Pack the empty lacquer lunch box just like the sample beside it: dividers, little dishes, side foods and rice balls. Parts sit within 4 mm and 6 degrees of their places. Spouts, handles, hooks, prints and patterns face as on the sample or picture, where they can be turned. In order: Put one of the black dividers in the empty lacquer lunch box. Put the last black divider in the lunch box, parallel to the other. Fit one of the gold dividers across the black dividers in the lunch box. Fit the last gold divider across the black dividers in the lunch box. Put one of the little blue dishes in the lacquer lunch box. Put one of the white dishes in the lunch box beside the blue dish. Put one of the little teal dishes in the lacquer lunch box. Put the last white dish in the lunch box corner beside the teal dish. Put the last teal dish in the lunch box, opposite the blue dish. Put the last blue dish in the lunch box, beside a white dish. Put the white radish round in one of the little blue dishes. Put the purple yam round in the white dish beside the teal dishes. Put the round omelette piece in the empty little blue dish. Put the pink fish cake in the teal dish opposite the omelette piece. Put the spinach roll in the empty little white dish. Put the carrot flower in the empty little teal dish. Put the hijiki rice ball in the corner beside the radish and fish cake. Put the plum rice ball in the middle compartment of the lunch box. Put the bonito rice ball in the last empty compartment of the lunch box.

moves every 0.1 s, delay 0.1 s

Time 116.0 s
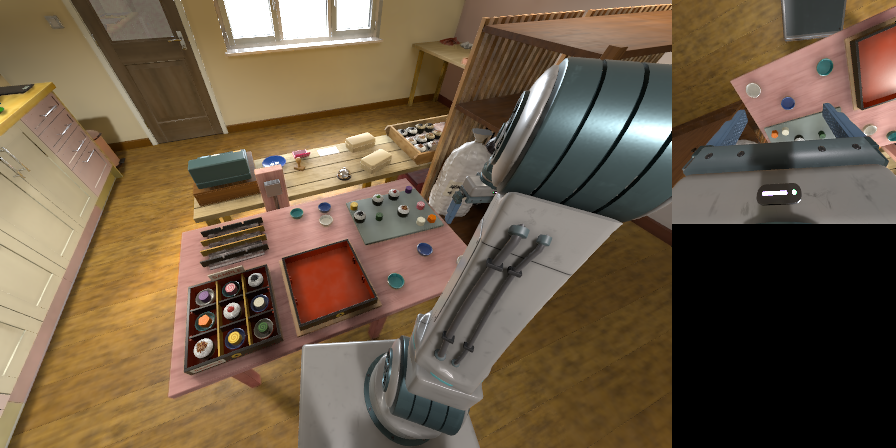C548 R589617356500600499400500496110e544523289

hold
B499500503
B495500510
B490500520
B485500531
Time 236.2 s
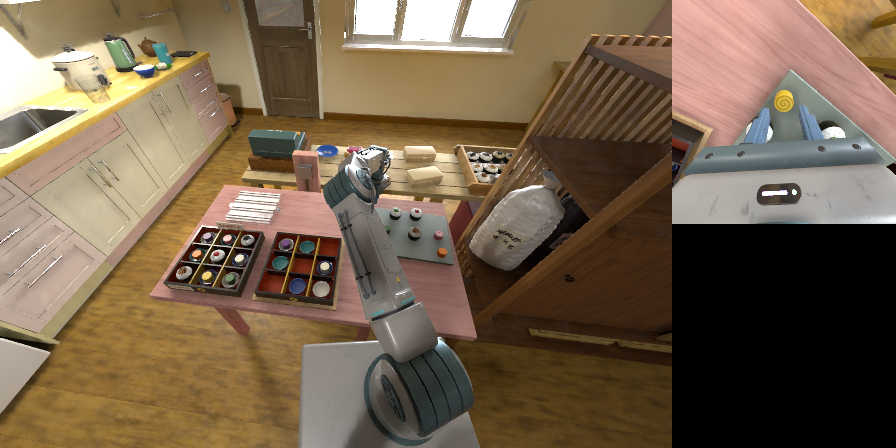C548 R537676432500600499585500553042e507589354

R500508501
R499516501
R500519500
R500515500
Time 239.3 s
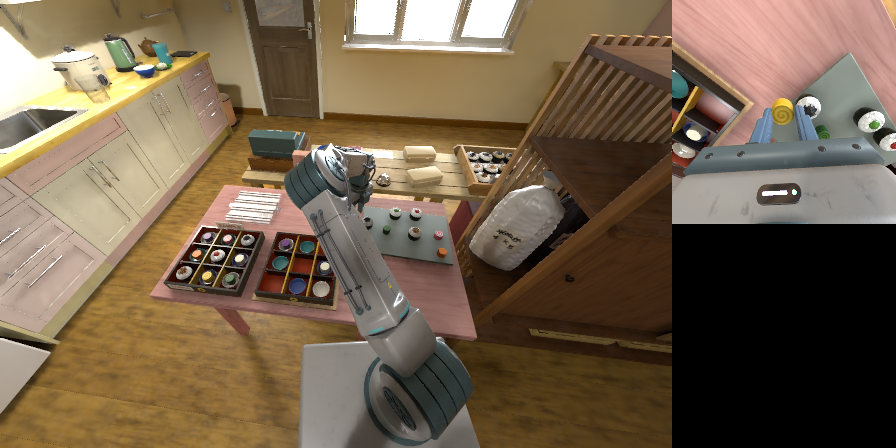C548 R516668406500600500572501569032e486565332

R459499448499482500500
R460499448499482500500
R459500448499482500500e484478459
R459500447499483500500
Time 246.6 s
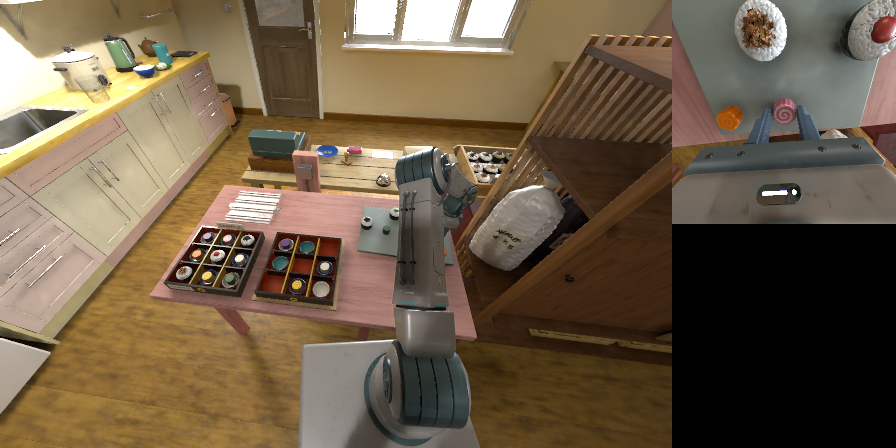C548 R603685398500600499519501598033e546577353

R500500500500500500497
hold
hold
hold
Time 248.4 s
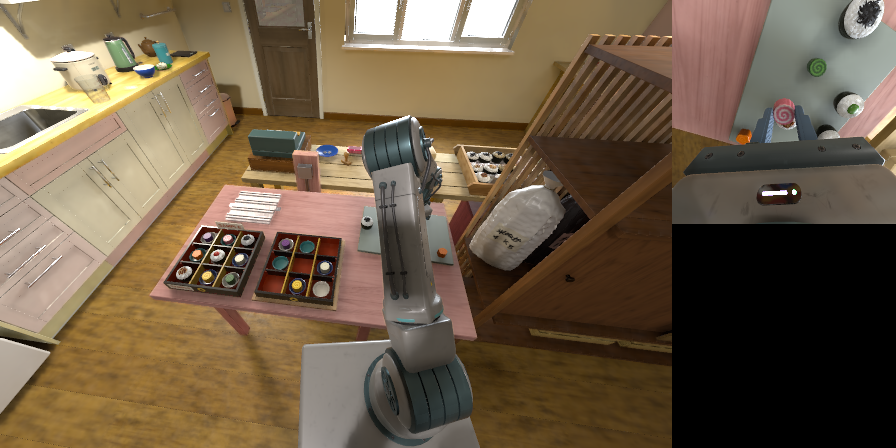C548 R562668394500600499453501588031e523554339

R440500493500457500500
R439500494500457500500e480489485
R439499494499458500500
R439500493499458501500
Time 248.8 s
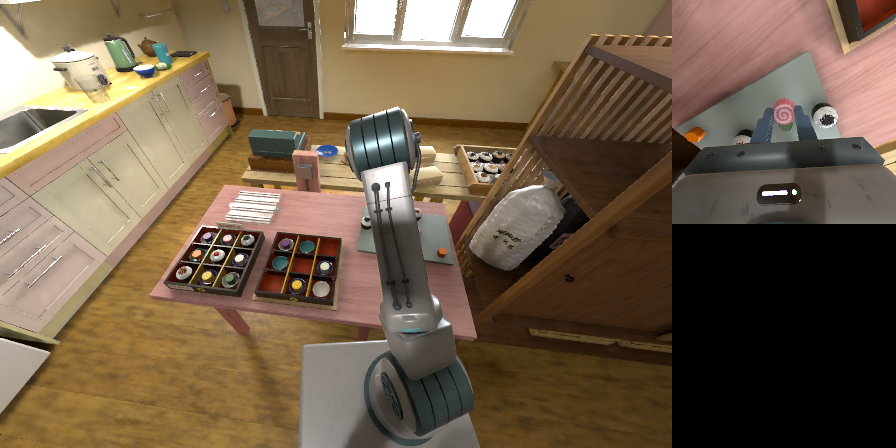C548 R536668392501600499410501543031e515549332

R439500493500457501500
R440500493500457501500
R439499494500458500500
R439499494500458500500
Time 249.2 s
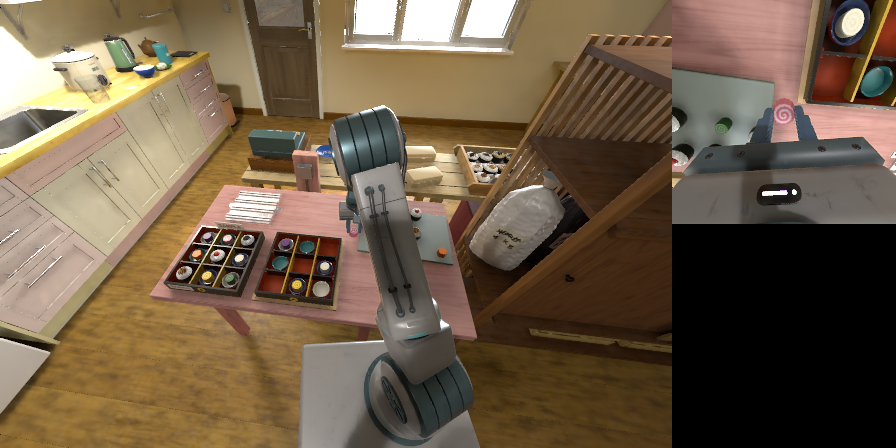C548 R510668389500600499402500481031e509547328

R438500493500460501500
R438501493500465501500
R439505493500475501500e475509497
R444509494500484500500
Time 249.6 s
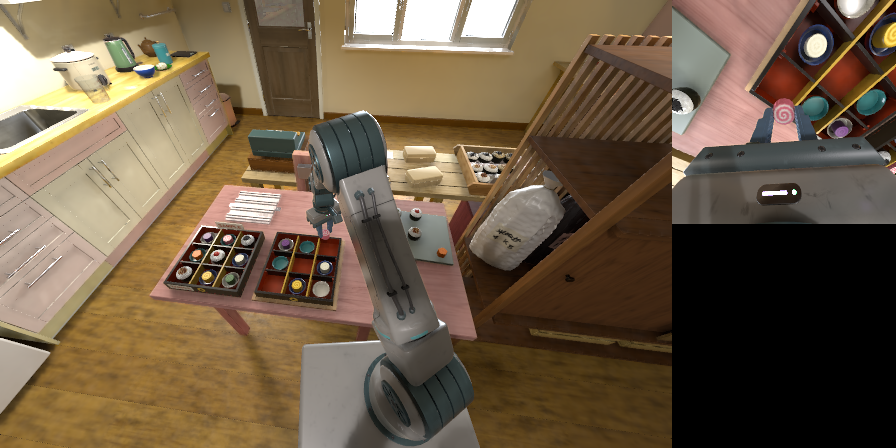C548 R484669387500600499423499436031e500549326

R461516496500493500500
R480519498
R494513499500500501500
hold
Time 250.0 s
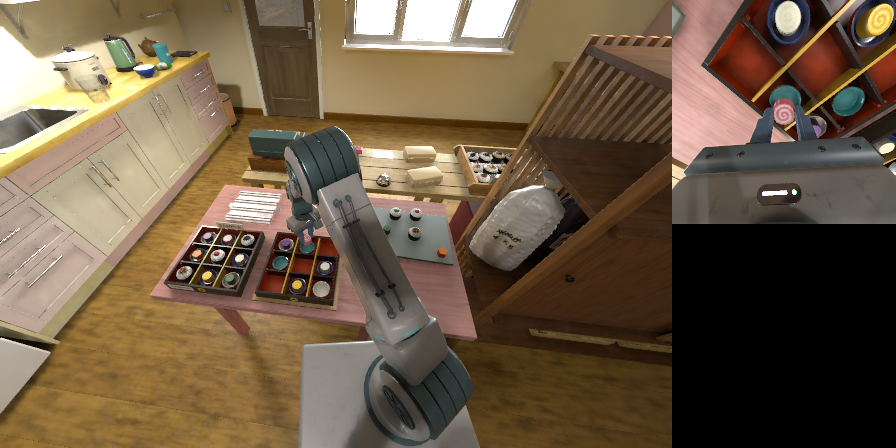C548 R473676386500600499428499430031e494554328

hold
hold
R500500500
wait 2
R500512500500501500500
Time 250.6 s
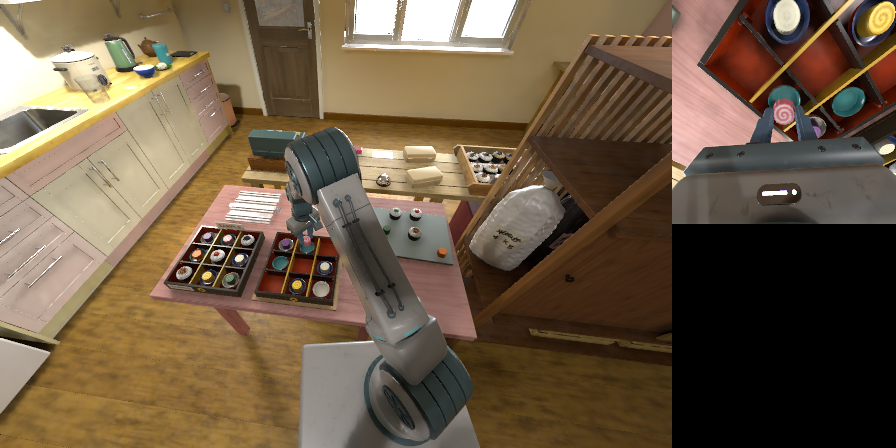C548 R473676386500600499428499431031e494554328

R500523500
R500525500500501500500
R500518500
hold
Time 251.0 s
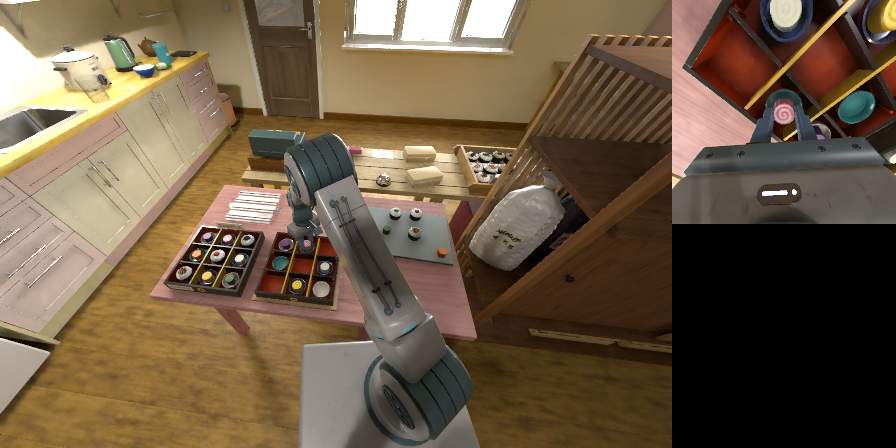C548 R473684385500600499427499431031e493559331

R500502500500500500507
hold
hold
hold
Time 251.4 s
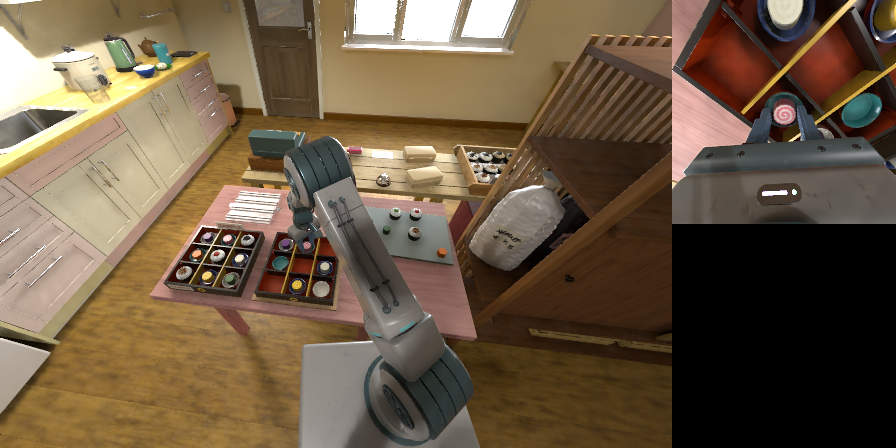C548 R473685385500600499427499431038e492560332

R502488500
R506476502
R521472506
R539478510
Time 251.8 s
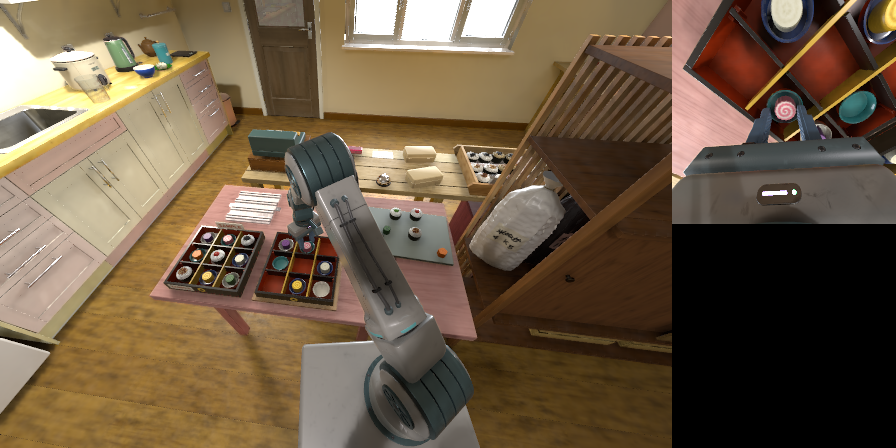C548 R474679386500600499427499431038e496555330

R553487514500498500500
R560494516
R563499517500498499500
R563500517500497499500
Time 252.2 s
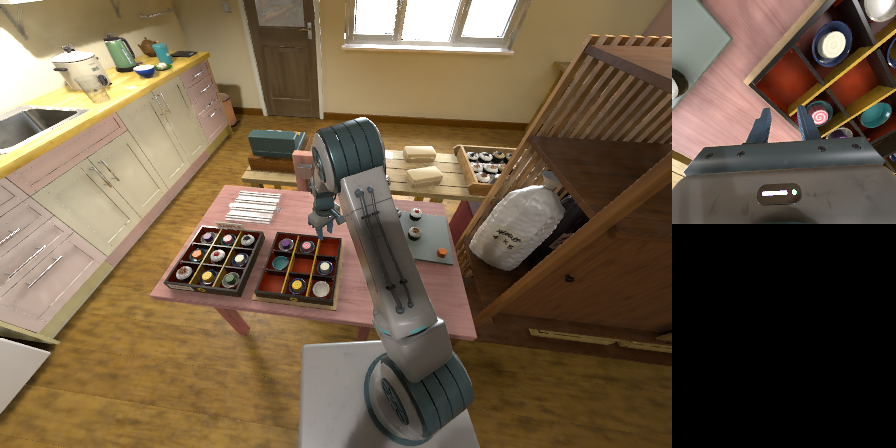C548 R497674392500600499428499430038e510551333

R563500517500497500500e531502512
R563500517500498500500
R563500517500498500500
R563501516500498500500
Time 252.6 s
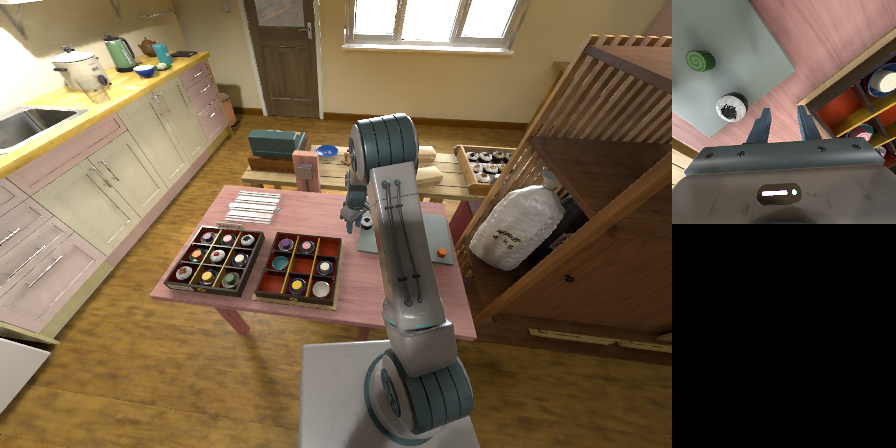C548 R524674399500600499431499427038e524553338

R561503516500498500500
R556506515
R541512511
R524516506
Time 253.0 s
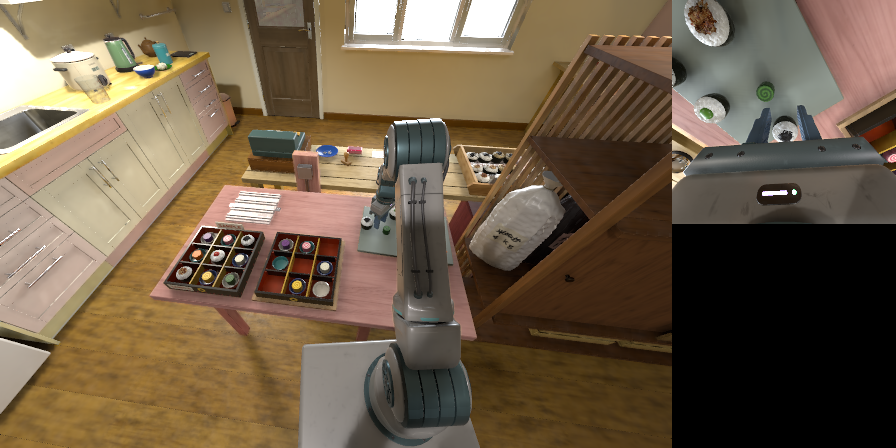C548 R549676405500600499433499426038e537558343

R509512503
R502504501
hold
hold
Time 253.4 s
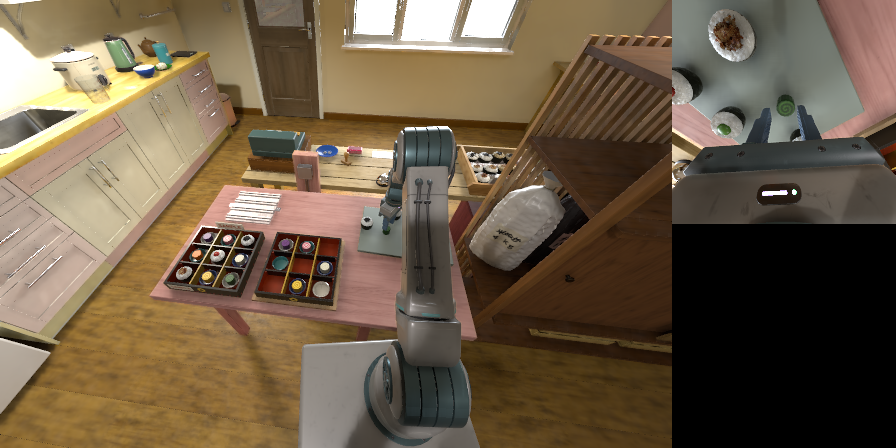C548 R553680406500600499433499426038e539560345

R500500500
hold
hold
R499506499
R498512498
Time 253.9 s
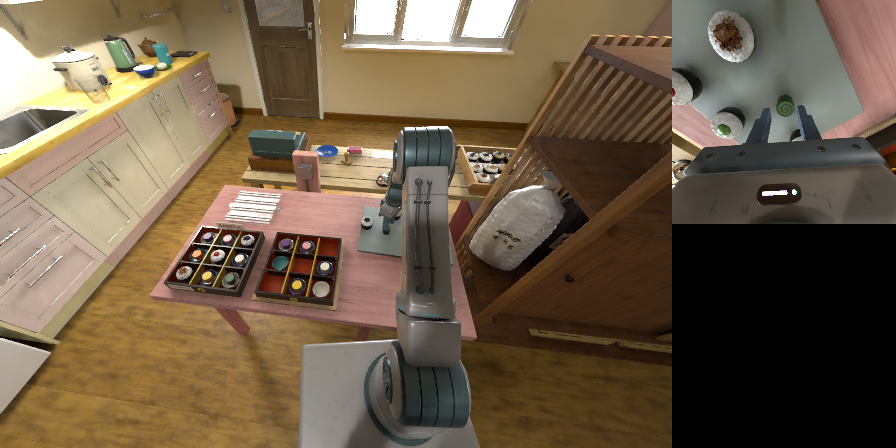C548 R553681406500600499433499426038e539560345

R498514498
R499511500
R500506500
hold
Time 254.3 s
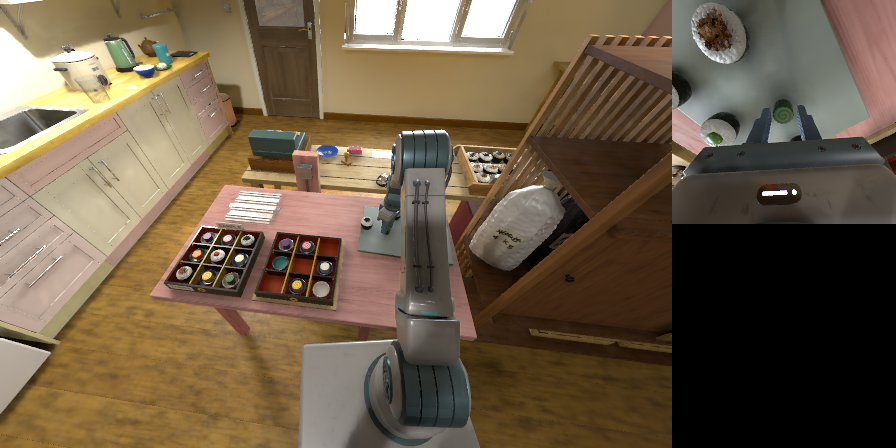C548 R552685405500600499433499426038e539563346

R500500500
R500500500500499500497
hold
R500500500500500500497
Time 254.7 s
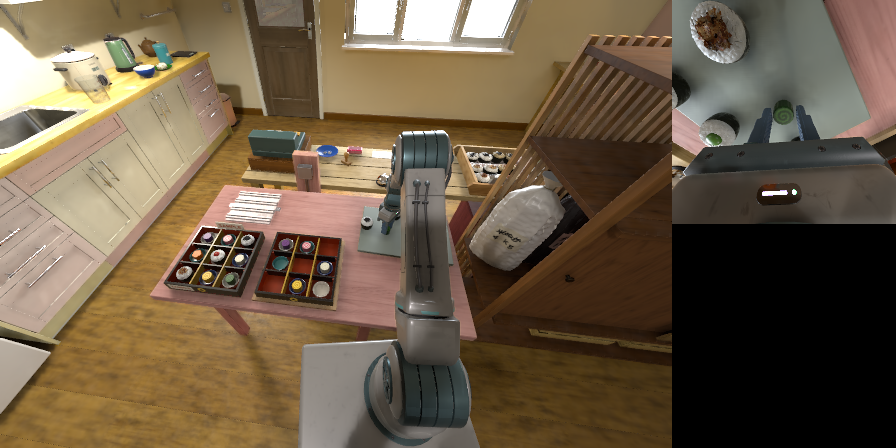C548 R552686405500600499434499425035e539563346

hold
R500500500500500500497
hold
hold
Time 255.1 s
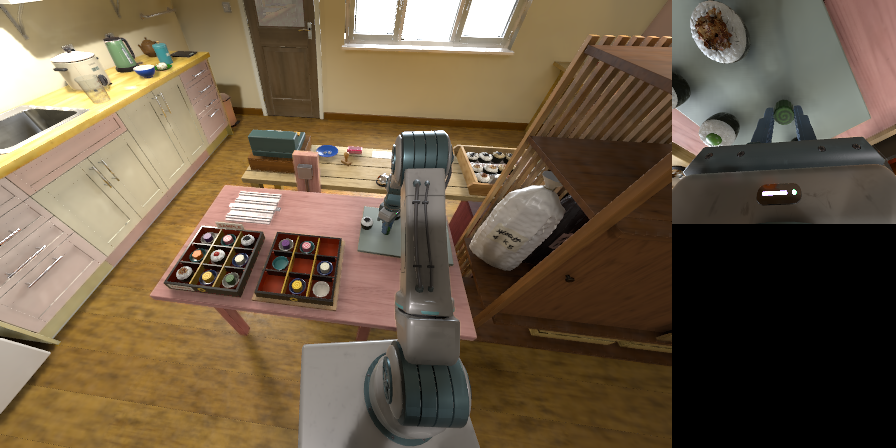C548 R552685405500600499433499425029e539563347

hold
R498487498
R495475495501498500500
R484471484501491500500
R471476471500482500500
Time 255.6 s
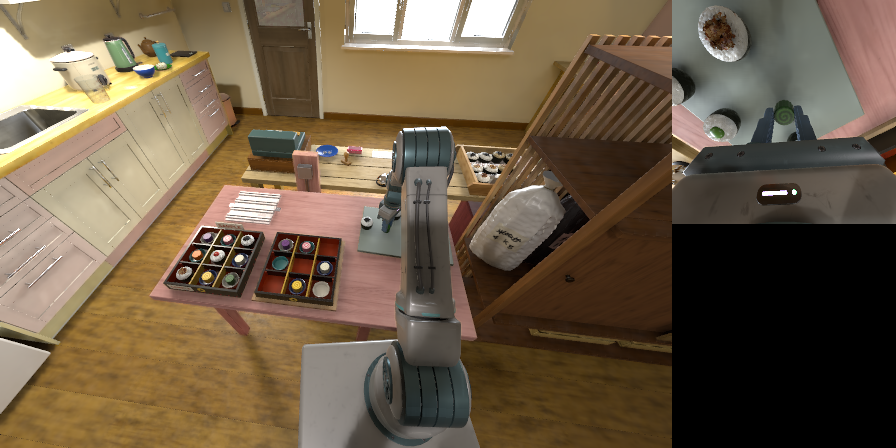C548 R551679404500600500435500424029e538556342

R462484463499471500500
R460493459499462500500
R460498459500458500500e489480480
R460500459500457500500
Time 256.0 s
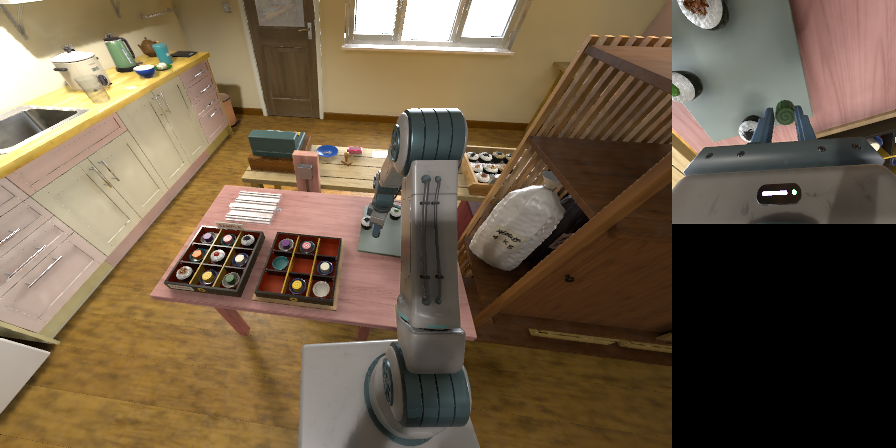C548 R535673388500600499476499403029e533545332

R459500459500457500500
R460500459500458500500
R460499460500458500500
R460499460499458501500
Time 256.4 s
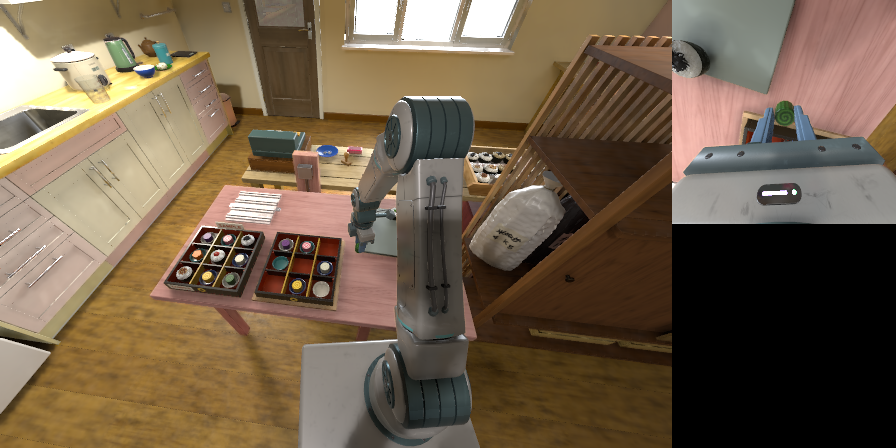C548 R517673371500600500538500407029e529539325

R459500459499458501500
R459500458500460500500
R458500458500468500500
R460501460499478500500
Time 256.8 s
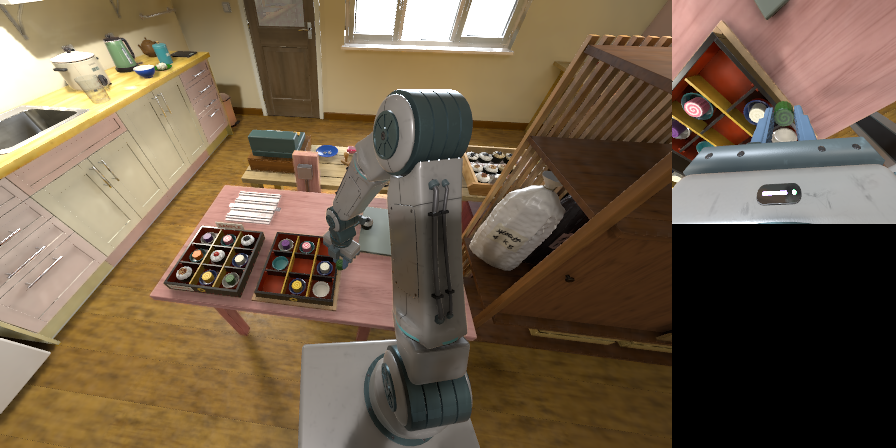C548 R500673354500600500584499446029e522536319

R469505468499489501500
R480507478
R490505490500500500500
R497502497
